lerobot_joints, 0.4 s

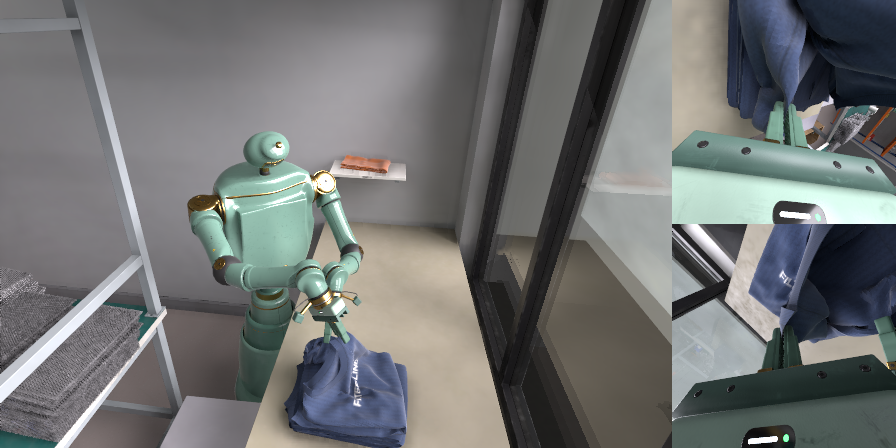R joints 81 8 -56 56 81 -89 -42, 690 -49 1064, 44 27 -85, -84 -22 -50, 3. L joints 45 7 -45 90 55 -88 -57, 557 -25 938, 46 -42 -78, 58 -53 62, 5. Torso joints 363. Base. Camera 1395 -517 1877, -75 47 -47, 53 85 1
{"right_j1.pos": 80.7, "right_j2.pos": 8.0, "right_j3.pos": -56.1, "right_j4.pos": 55.5, "right_j5.pos": 81.2, "right_j6.pos": -89.0, "right_j7.pos": -42.5, "right_grip.pos": 3, "left_j1.pos": 45.1, "left_j2.pos": 7.3, "left_j3.pos": -45.3, "left_j4.pos": 90.2, "left_j5.pos": 55.2, "left_j6.pos": -88.2, "left_j7.pos": -57.0, "left_grip.pos": 4, "t1.pos": 363.2, "forward.pos": 0.0, "left.pos": 0.0, "turn_left.pos": 0.0}

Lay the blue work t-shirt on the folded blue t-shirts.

{"right_j1.pos": 80.7, "right_j2.pos": 8.1, "right_j3.pos": -56.1, "right_j4.pos": 55.7, "right_j5.pos": 81.2, "right_j6.pos": -89.0, "right_j7.pos": -42.4, "right_grip.pos": 0, "left_j1.pos": 41.3, "left_j2.pos": 11.4, "left_j3.pos": -44.2, "left_j4.pos": 97.6, "left_j5.pos": 53.4, "left_j6.pos": -84.2, "left_j7.pos": -58.1, "left_grip.pos": 6, "t1.pos": 363.2, "forward.pos": -0.3, "left.pos": 0.0, "turn_left.pos": 0.0}
